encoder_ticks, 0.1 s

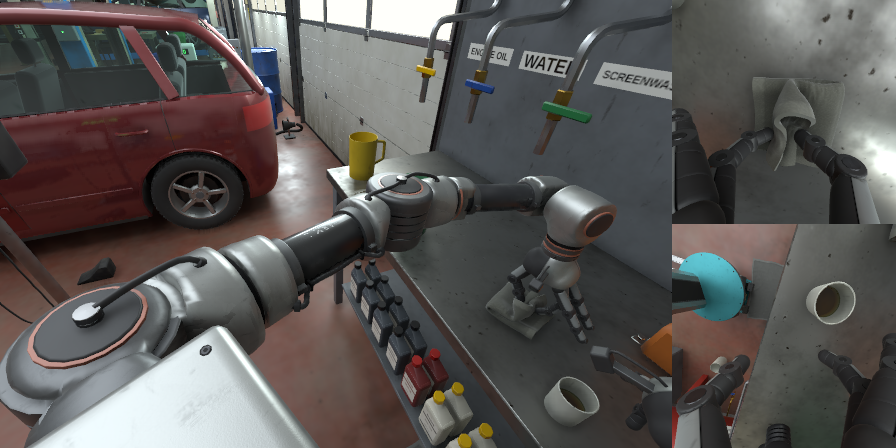R joints 109 34 -110 132 94 -73 95, 461 -119 109, 3 0 -100, 100 0 3, 79, tips 0 -49 145, 23 103 129, 0 48 147, -23 103 129. L joints 85 6 -91 38 -90 84 115, 698 47 41, -1 -5 -100, 13 99 -5, 23, tips 0 21 145, 23 -100 131, 0 -20 147, -23 -97 134. Torso joints 700. Base. Camera 111 62 564, 56 57 -61, 71 -70 0
3287,2430,798,3546,3117,1216,3128,79,0,-49,145,23,103,129,0,48,147,-23,103,129,3010,2111,1012,2486,1028,3001,3359,23,0,21,145,23,-100,131,0,-20,147,-23,-97,134,700,0,0,2048

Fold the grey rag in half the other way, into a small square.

3287,2430,798,3546,3117,1216,3128,80,0,-50,145,23,102,129,0,48,147,-23,103,129,3010,2111,1012,2486,1028,3001,3359,25,0,22,145,23,-102,130,0,-21,146,-23,-101,130,700,0,0,2048
